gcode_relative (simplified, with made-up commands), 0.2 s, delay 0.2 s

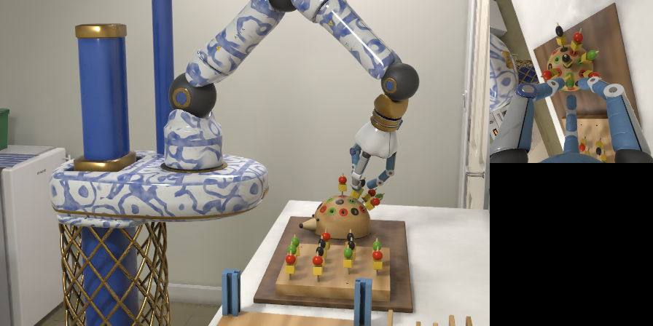R 462 -80 139, -30 35 -89, 57 -68 -46, 26, tips 0 -21 147, 18 10 147, -19 11 147. Base. Camera 558 -1656 503, -22 96 -20, 98 22 -1

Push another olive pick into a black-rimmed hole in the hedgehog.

G91 G1 X0.2 Y-39.3 Z4.0 A-3.1 B-5.4 C-2.6 S26.8
